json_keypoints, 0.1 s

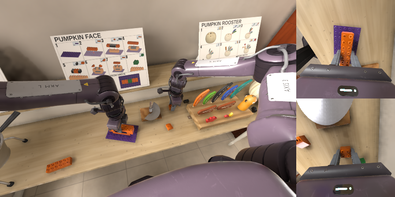R 483 -318 18, 0 0 -100, 97 -24 0, 32. L 431 9 61, 0 0 -100, 88 -47 1, 31. Base. Camera 129 -29 607, 61 -22 -76, -34 -94 0
{"right": {"points": [483.6, -317.6, 138.0, 458.0, -311.2, 18.1, 508.7, -323.8, 18.0]}, "left": {"points": [430.0, 9.5, 180.7, 452.9, -2.8, 60.8, 408.2, 21.1, 60.5]}, "base": [0.0, 0.0, 0.000]}

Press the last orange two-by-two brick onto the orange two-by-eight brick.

{"right": {"points": [483.6, -317.6, 138.2, 473.7, -315.2, 18.2, 493.1, -320.1, 18.2]}, "left": {"points": [430.4, 9.6, 179.9, 464.1, -8.5, 60.0, 397.4, 27.1, 59.7]}, "base": [-0.2, 0.0, 0.000]}
